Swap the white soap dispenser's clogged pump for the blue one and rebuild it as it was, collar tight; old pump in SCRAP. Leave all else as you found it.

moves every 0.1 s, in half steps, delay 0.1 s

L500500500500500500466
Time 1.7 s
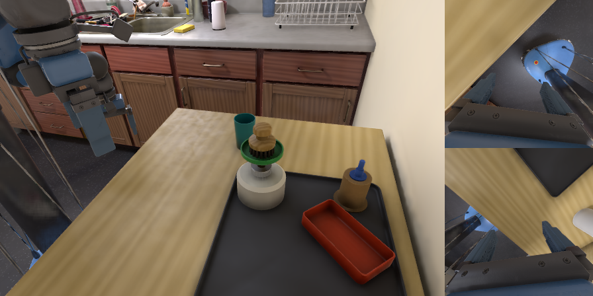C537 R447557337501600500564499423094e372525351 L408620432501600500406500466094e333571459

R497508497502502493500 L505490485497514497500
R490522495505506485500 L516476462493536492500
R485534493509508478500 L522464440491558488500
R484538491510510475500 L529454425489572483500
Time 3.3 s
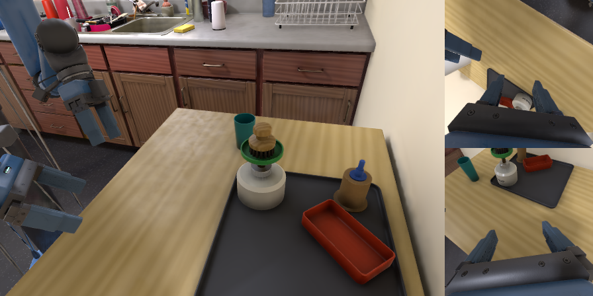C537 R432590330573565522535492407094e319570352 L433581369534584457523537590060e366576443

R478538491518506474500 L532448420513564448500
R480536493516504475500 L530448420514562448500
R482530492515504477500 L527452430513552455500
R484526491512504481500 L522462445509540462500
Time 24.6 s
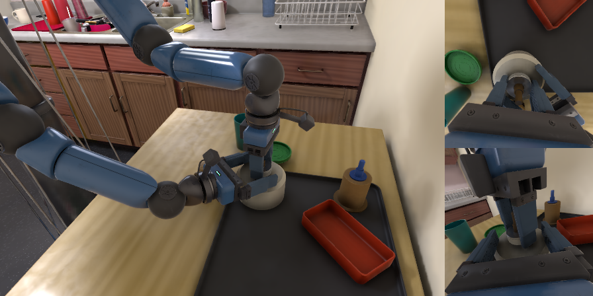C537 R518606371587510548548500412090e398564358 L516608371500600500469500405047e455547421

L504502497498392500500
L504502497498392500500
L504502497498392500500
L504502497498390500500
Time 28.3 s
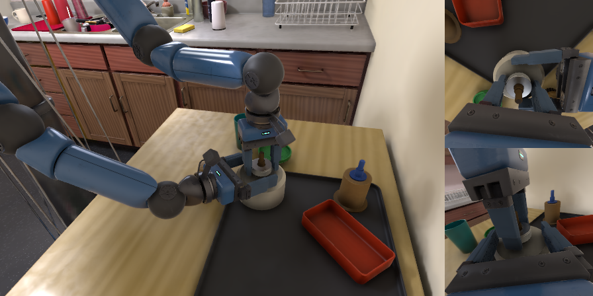C537 R518606371587510548548500412090e398564358 L516608371500600500400500500054e455548421

L504504499500610502500
L504502499502610502500
L506502499500608500500
L506504497500608500500
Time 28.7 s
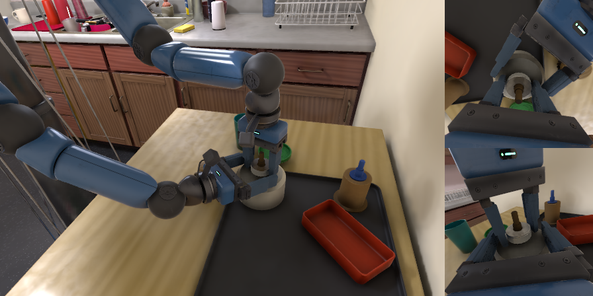C537 R518606371587510548548500412090e398564358 L516608371500600500433500574054e455548421

L504504497500608500500
L504502497500608500500
L504504499502608500500
L504504499502610500500
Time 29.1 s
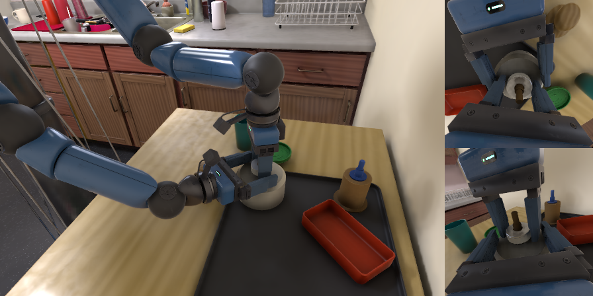C537 R518606371587510548548500412090e398564358 L516608370500600500509500600054e455548421

L504504499500610502500
L506502499500608502500
L506502497500608500500
L504504497500610500500
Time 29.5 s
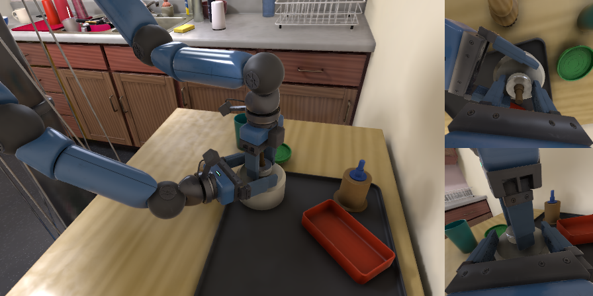C537 R518606371587510548548500412090e398564358 L516608371500600500580500560054e455548421

L504504499502610500500
L506504499502608500500
L506502497500608500500
L504502497500608500500
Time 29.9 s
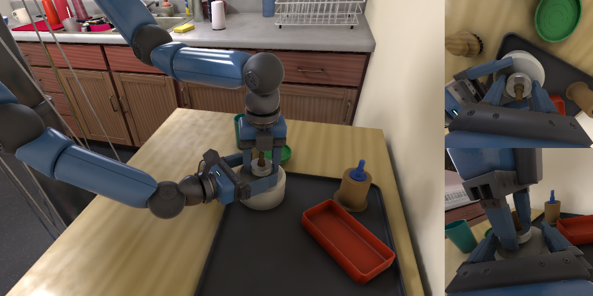C537 R518606371587510548548500412090e398564358 L516608371500600500598500481054e455547421

L504504499500608500500
L504504499500610500500
L504504499502610500500
L504504497502608500500
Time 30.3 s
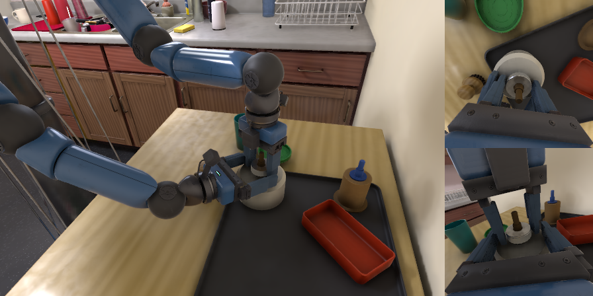C537 R518606371587510548548500412090e398564358 L516608371500600500552500414054e455548421

L506502497500608502500
L506502497500608502500
L506504499500602500500
L504504499500564500500
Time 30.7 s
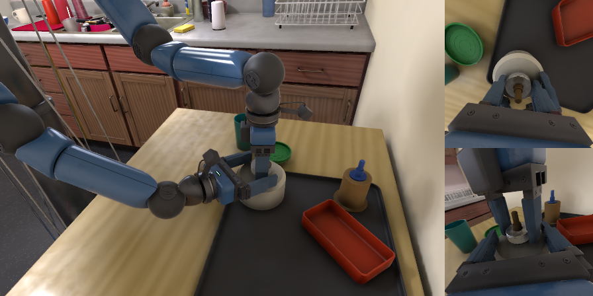C537 R518606371587510548548500412090e398564358 L516608370500600500473500404054e455547421

hold
hold
L504504497500500500481
hold
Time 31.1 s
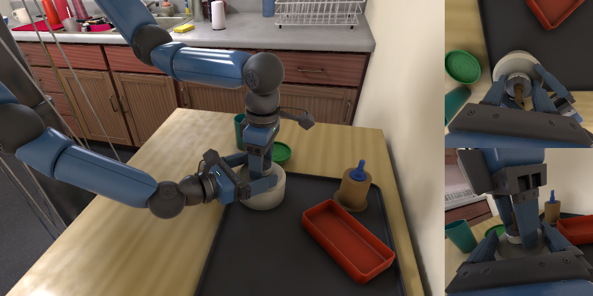C537 R518606371587510548548500412090e398564358 L516608371500600500455500411054e455548421

hold
L506502499
hold
hold
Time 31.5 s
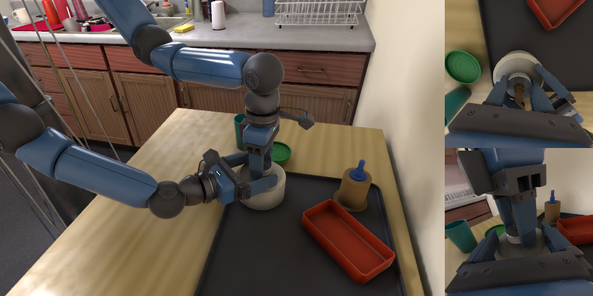C537 R518606371587510548548500412090e398564358 L516608371500600500455500411047e455548421

hold
hold
L504502497500454500500
L504502497500406500500
L504502497500392502500
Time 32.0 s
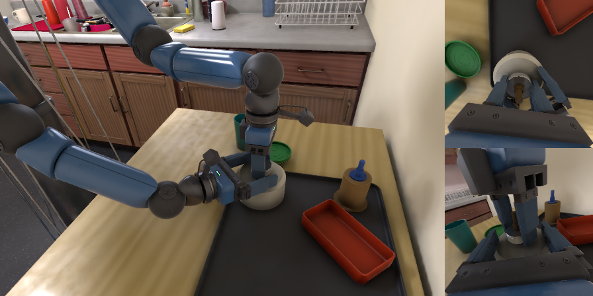C537 R518606371587510548548500412090e398564358 L516608371500600500489500401047e455548421

L504502497500392500500
L504502497498392500500
L504500497498392500500
L504500497498390500500
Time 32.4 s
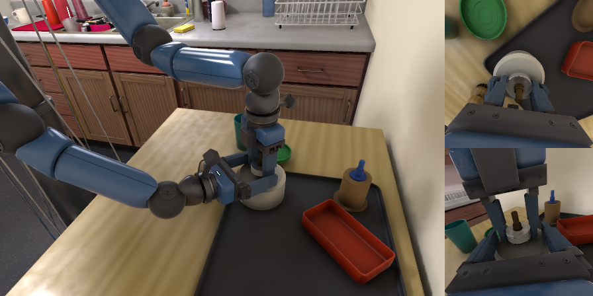C537 R518606371587510548548500412090e398564358 L516608371500600501565500424047e455548421

L504500497498390500500
L504500497498390500500
L504500497498392500500
L504500497498392500500
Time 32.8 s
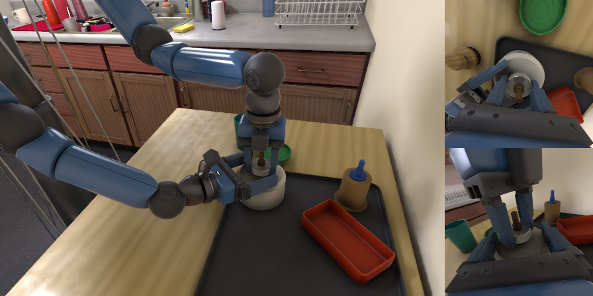C537 R518606371587510548548500412090e398564358 L516608371500600501600500497047e455547421

L504500497498390500500
L504500497500390498500
L504500497500390498500
L504500497500392498500
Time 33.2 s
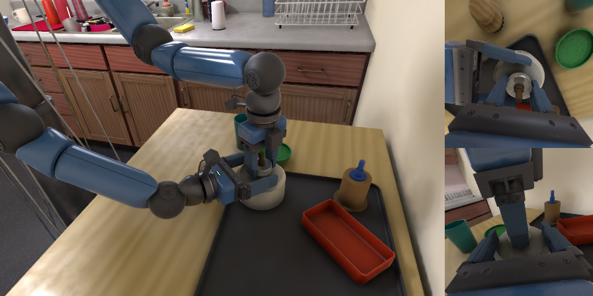C537 R518606371587510548548500412090e398564358 L516607371499600500569500572047e456547421

L504500497500392498500
L504500497500390498500
L504498497500390498500
L504498497500392500500
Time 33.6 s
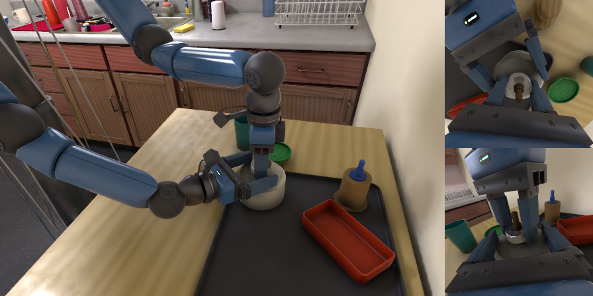C537 R518606371587510548548500412090e398564358 L516607371499600500493500600047e455547421

L504498497500392500500
L504498497500390500500
L504498497500390500500
L504498497500392500500
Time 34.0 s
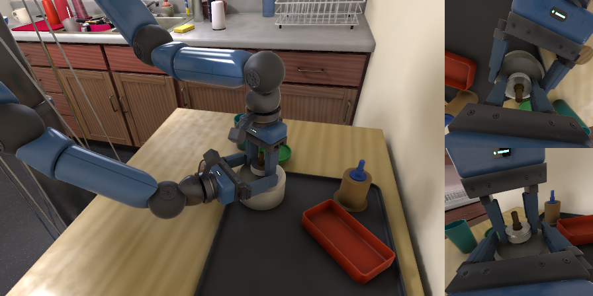C537 R518606371587510548548500412090e398564358 L516607371500600500421500562047e455548421

L504498497500392500500
L504498497500390500500
L504498497500392500500
L504500497500392500500
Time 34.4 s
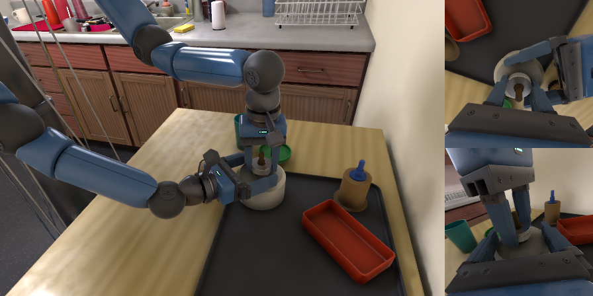C537 R518606371587510548548500412090e398564358 L516606370500600500401500484047e455548421

L504504497500398502500
L504504497500436502500
hold
hold
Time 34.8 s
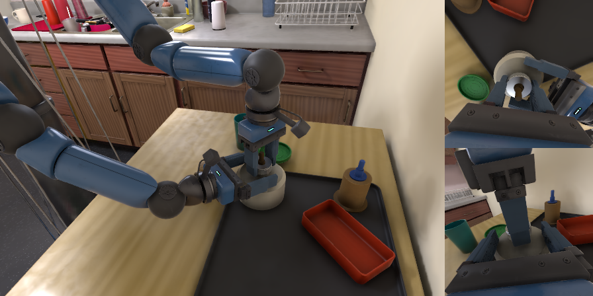C537 R518606371587510548548500412090e398564358 L516606370500600500420500439047e455547421

L504504499500500500500
hold
hold
L506478497
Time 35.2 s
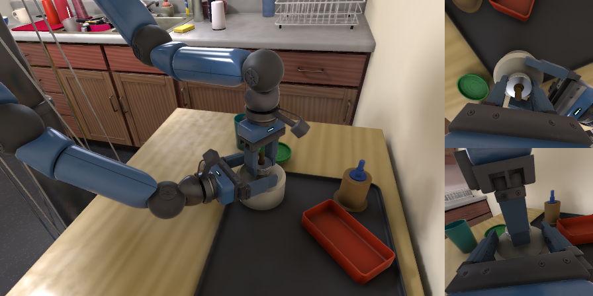C537 R518606371587510548548500412090e398564358 L516606370500600500420500439047e455548421

L506452497
L506438497497500496500
L504438499493504491500
L501456504485512480500
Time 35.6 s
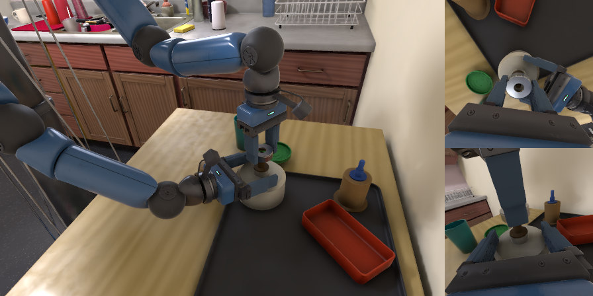C537 R518606371587510548548500412090e398564358 L516593370504600497420501440047e454549422

L492478515480524471500
L469490539488546471500
L448496560501568476500
L437504571511580480500
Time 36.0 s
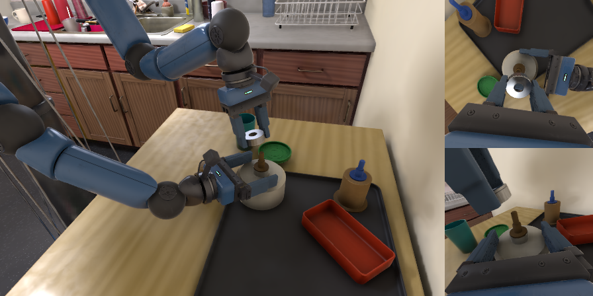C537 R518606371587510548548500412090e398564358 L509589378521596483406515470047e440564434

L434510576520584485500
L437528571523584491500
L442548563526582496500
L456574547525574505500
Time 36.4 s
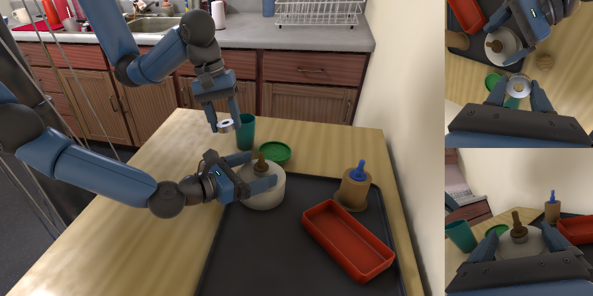C537 R517606371587510548548500412090e398564358 L494594394519597485409523534047e426572446

L472596532524564511500
L486608518522554515500
L495606509521546517500
L499592504514534514500
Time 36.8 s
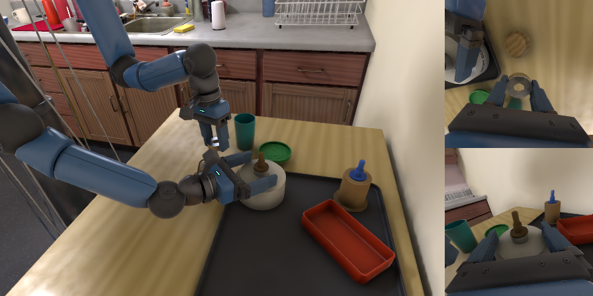C537 R518606371587510548548500412090e398564358 L489616399504600496430506572047e424573448

L500574502507522509500
L502554500505510505500
L504538499502502502513
L504522499500500500500
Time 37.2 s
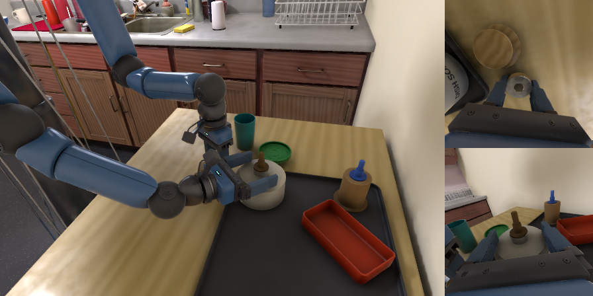C537 R518606371587510548548500412090e398564358 L489628400500600500438499578047e426572447

hold
hold
hold
hold
L502482500
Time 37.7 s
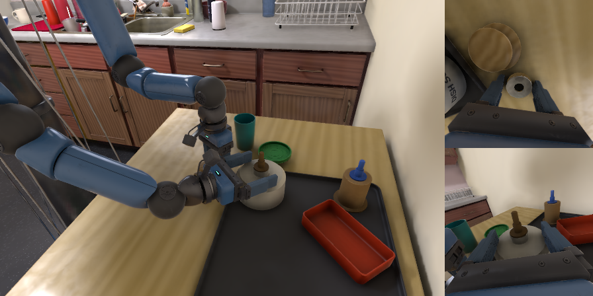C537 R518606371587510548548500412090e398564358 L489629399500600500438500579060e426572447

L502458500498502498473
L506436497497510494500
L508424497497518492500
L510412497496524488500
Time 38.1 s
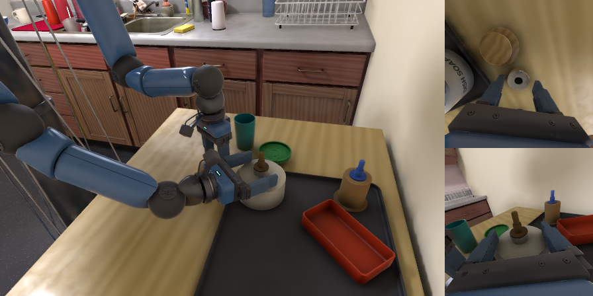C537 R518606371587510548548500412090e398564358 L489618399503600498442503582060e425572448

L511406494496528484500
L516406488497536480500
L523410479497542476500
L537430464498546470500
